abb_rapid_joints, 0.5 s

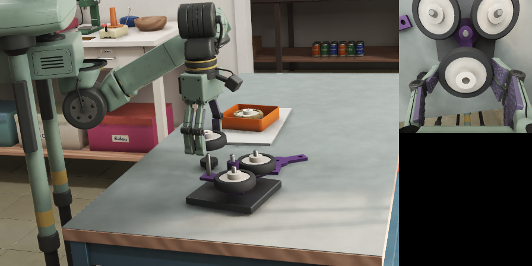R joints 3 115 76 93 63 101 -67, 506 -398 114, 0 0 -100, -56 -83 0, 80. Torso joints 555. Base. Camera 426 -1685 543, 5 95 -30, 99 -7 -7
MoveAbsJ [2.7,115.4,76.1,93.2,63.4,101.2,-67.4], vmax, fine, tool0;
g_MoveTo 80.0;
Set_torso [555.0];
Set_base [0.0,0.0,0.0];

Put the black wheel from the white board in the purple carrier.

MoveAbsJ [2.3,114.5,76.9,94.6,64.1,99.9,-67.9], vmax, fine, tool0;
g_MoveTo 70.0;
